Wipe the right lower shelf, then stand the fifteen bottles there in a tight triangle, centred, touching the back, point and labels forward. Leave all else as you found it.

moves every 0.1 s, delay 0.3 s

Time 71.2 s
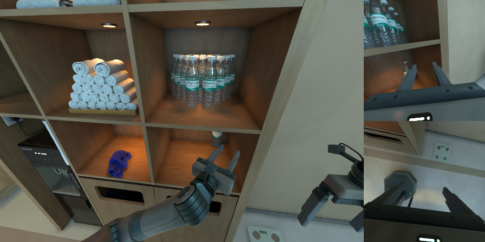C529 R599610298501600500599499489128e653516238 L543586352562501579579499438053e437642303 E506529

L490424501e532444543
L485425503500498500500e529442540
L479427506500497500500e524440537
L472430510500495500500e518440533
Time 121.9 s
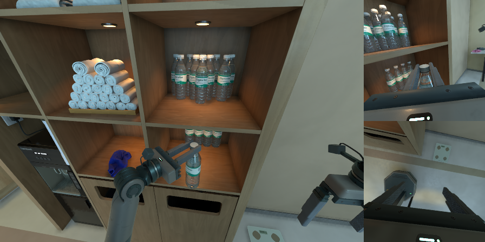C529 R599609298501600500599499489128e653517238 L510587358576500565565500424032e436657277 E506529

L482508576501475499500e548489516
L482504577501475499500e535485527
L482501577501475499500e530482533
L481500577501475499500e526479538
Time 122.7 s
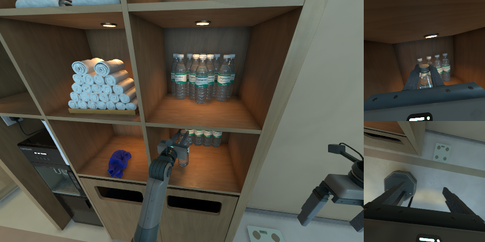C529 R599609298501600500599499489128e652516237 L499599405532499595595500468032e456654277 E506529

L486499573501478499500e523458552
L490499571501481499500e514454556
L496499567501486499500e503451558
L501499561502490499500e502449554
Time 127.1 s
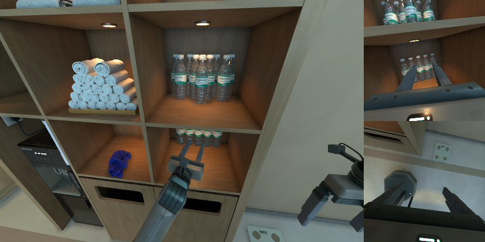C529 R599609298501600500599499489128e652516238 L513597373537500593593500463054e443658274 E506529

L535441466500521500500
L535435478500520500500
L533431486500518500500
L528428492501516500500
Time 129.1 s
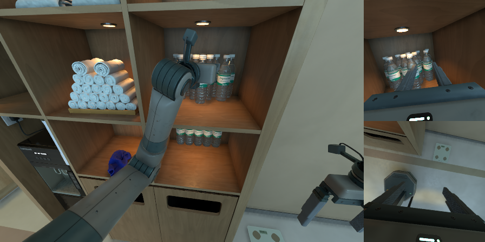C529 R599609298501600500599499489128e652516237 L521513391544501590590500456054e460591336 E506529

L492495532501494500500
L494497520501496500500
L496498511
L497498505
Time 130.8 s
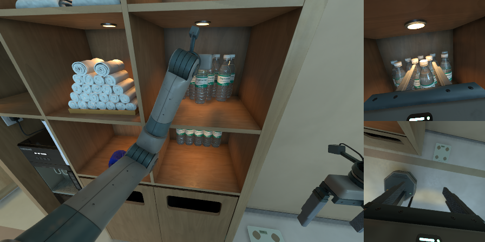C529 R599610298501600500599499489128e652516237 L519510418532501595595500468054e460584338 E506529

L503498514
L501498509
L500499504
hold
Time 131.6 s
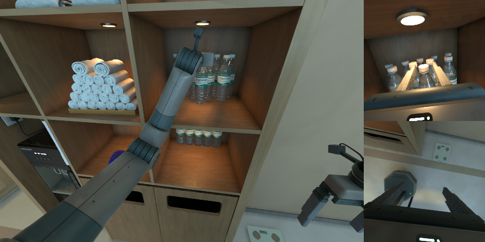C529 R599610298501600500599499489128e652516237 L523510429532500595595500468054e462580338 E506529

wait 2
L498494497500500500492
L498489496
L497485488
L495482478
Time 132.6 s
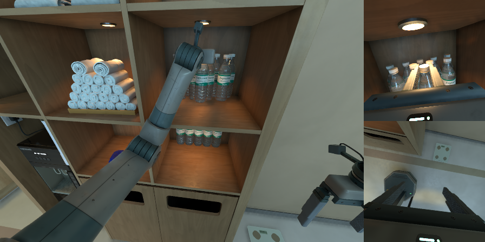C529 R599610297501600500599499489128e652516237 L522507425532501595595500468032e462578338 E506529

L496498482501500499500
hold
hold
hold
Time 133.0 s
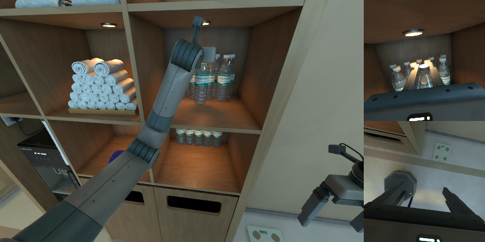C529 R599609298501600500599499489128e652516237 L521505415532501595595500468032e462579338 E506529

hold
L497498490
L496497480501501500500
L494497463501504500500
L493496448500508500500
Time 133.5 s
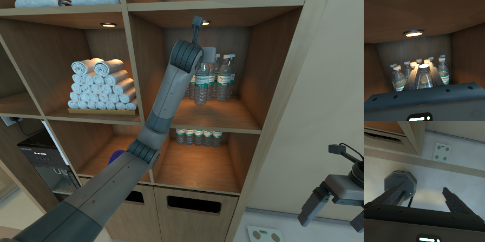C529 R599610298501600500599499489128e652516237 L520505414532500595595500468032e461580338 E506529

L492495435500513500500
L491494428500518499500
L491494424500521499500
L492494422501524500500
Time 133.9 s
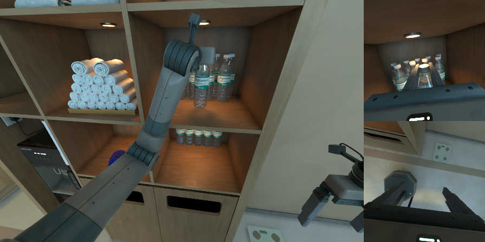C529 R599610297501600500599499489128e652516237 L519505403537500593593500463032e461582338 E506529

L493495421501525500500
L493497421501525500500
L493505424501525500500e484504502
L493516430500524500500e475514501
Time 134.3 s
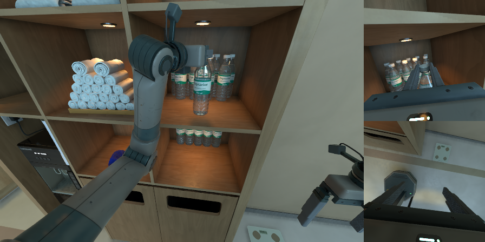C529 R599609298501600500599499489128e652517237 L517504379557500582582499443032e459584338 E506529

L494535446500521500500
L496551462500517500500
L498564480500513500500
L500569491500509500500
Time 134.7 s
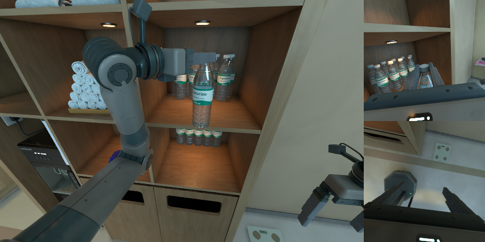C529 R599609298501600500599499489128e652517237 L514508355578500562562500422032e452587339 E506529

L500572498500506500500e484585456
L500572501500504500500e484583449
L499573501500503500500e484579443
L499572501e482574438
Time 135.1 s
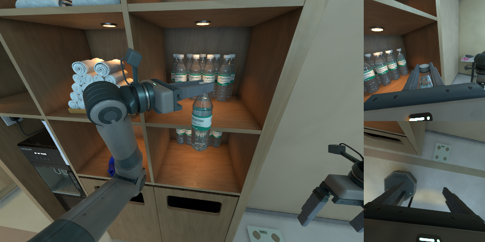C529 R599610298501600500599499489128e653517237 L514526350585500553553500415032e448605332 E506529

L498573500e482569433
L497572500500499499500e483563429
L497573499500497499500e484558424
L496572501500495500500e487551422
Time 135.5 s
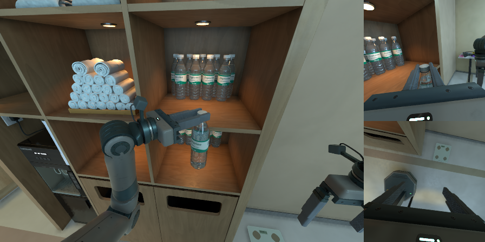C529 R599610298501600500599499489128e653517237 L515550351586500551551500414032e442630316 E506529

L496570509500492500500e493543424
L497566521501488500500
L498557538501485500500
L499546552501482500500
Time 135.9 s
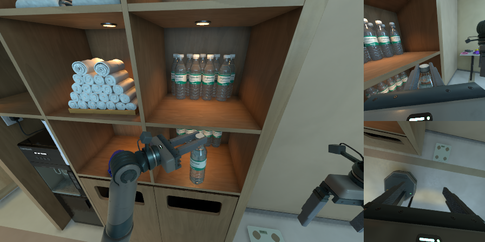C529 R599609298501600500599499489128e653517237 L514574352585500553553500415032e437649292 E506529

L499533563501480500500
L500521570501480499500e546497498
L500512574501479499500
L500506575501479499500e547486519
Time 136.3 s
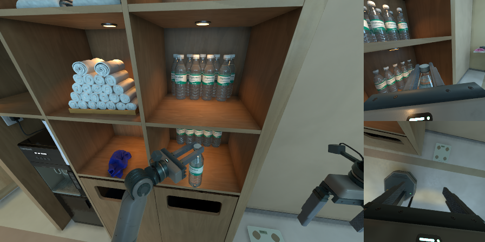C529 R599609298501600500599499489128e653516238 L514592364575500566566500425032e438658274 E506529

L501503575501479499500e540482527
L501502575501480499500e529479534
L500501576501480499500e524477538
L500501575501480499500e523473541
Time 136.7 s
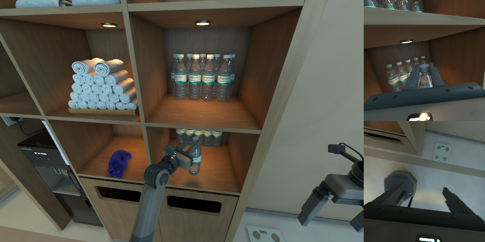C529 R599609298501600500599499489128e652516237 L514598388558499581581500442032e452657274 E506529

L501501573501482499500e524471542
L502500570501485499500e527468540
L504500566501489499500e526467539
L505500560501492499500
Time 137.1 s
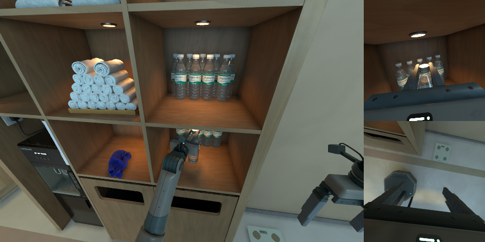C529 R599609298501600500599499489128e652516237 L515600412539498592592500461032e460650284 E506529

L505500551
L504499541
L502498530
L501498521
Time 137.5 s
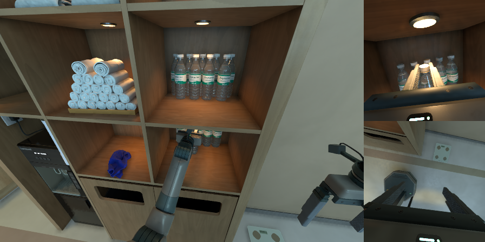C529 R599609298501600500599499489128e652516237 L517602433528497596596500472032e467641296 E506529

L500499511
L499501503
hold
hold
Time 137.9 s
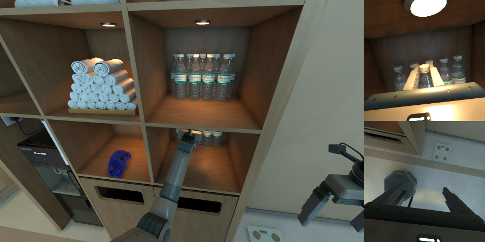C529 R599609298501600500599499489128e652516237 L518604443527497596596500473032e470634303 E506529

hold
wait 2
L499498499500500500514
hold
hold
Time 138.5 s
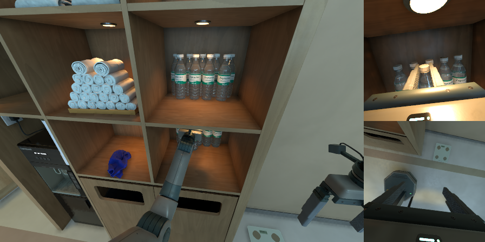C529 R599609298501600500599499489128e652516237 L518604444527498596596500473032e470634303 E506529

hold
L497501495
L495500487
L493498472499500500508
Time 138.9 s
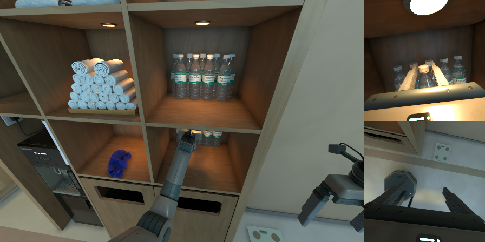C529 R599609298501600500599499489128e652516237 L518604444527498596596500473046e471633304 E506529

L491496455498501500500
L494494441498502500500e481529470
L500493431498504500500e474531468
L506493426499506500500e476530466
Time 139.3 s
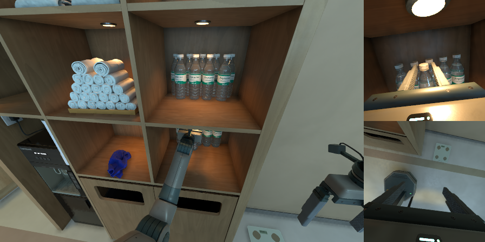C529 R599609298501600500599499489128e652516237 L517604439527498596596500473054e470636301 E506529

L510493424500507500500e482528462
L512493423500508500500e485525461
L512491423501508500500e478522467
L512491422500508500500e478520469
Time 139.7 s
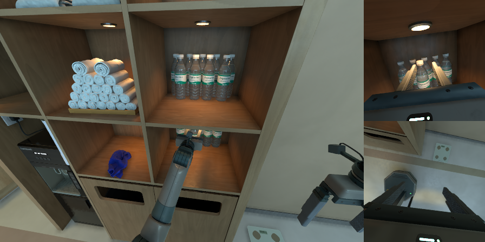C529 R599609298501600500599499489128e652516237 L517603418531501595595500469054e463645291 E506529

L512492422500507500500e483518467
L513491423500507500500
L513490423500508500500
L515485425501508500500
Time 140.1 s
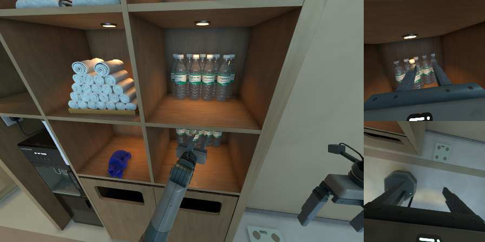C529 R599609298501600500599499489128e652516238 L521600394538501592592500462054e457653280 E506529

L517477427500509500500e503507477
L520466435500509499500e503499501
L523453445500510499500e503489531
L525444459500510500500e510479554
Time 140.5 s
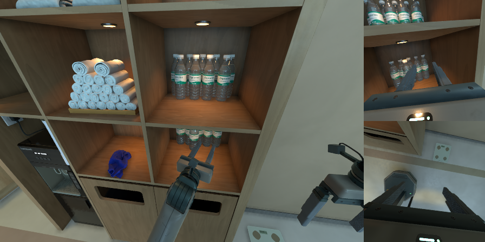C529 R599609298501600500599499489128e652516238 L525597370546501589589500454054e455658268 E506529

L526435472500510500500e523468566
L526430483500509500500e527456578
L524427489500508500500e534447576
L520425494501506500500e531438577
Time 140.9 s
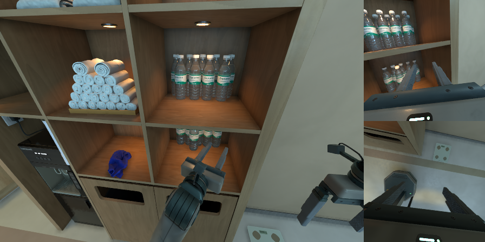C529 R599610298501600500599499489128e652516238 L532583354554500584584500446054e457656273 E506529

L516424497500505500500e523427580
L510423501500502500500e516419579
L503423505500498500500e510411575
L497426514500495500500e508414562
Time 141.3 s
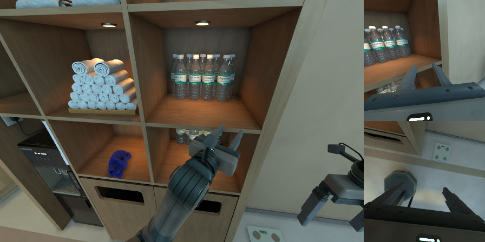C529 R599610298501600500599499489128e652516238 L540560350561500579579500439054e467641296 E506529

L494430525500493500500e497416555
L494438539501492500500e492429542
L494447552501491500500e490444531
L495458561500492500500
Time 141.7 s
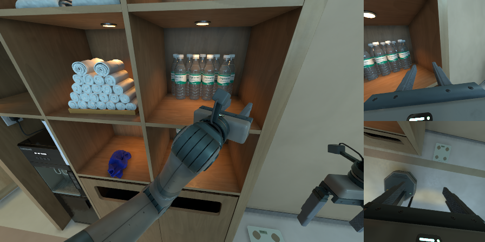C529 R599609298501600500599499489128e652516238 L542537353559500580580500441054e471615320 E506529

L496467567500492500500
L497474571500492500500
L498481573501492500500
L499484575501493499500
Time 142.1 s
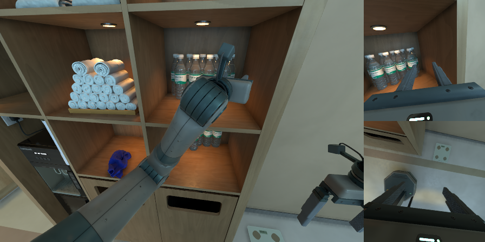C529 R599609298501600500599499489128e652516238 L541520370552501586586500448054e470594332 E506529

L501487575501494499500e495481507
L504489573501495499500e499479506
L507491568501496500500e502477505
L509494556501497500500e505480503
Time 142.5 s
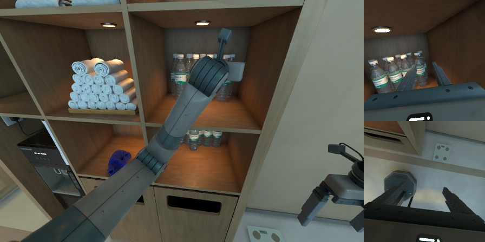C529 R599609298501600500599499489128e652516237 L541514393545501590590500455054e468586335 E506529

L510495542
L508498528
L505498518
L502499510
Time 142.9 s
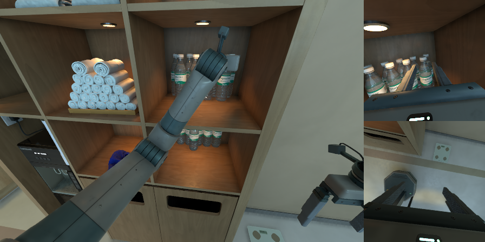C529 R599609298501600500599499489128e652516237 L544511414540501591591500460054e468579337 E506529

hold
hold
hold
hold
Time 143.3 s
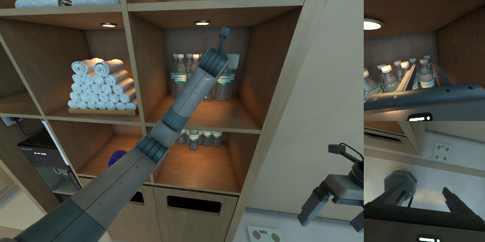C529 R598609298501600500599499489128e652516237 L546510421540500592592500460054e469575337 E506529

R499498499 L499500499
R499496499
R499493499e500494502 Le500499499
R499489499e500489503 Le499498498
R499485499e500485503 L498499498e499497498
R498482499e500482503 Le498497497
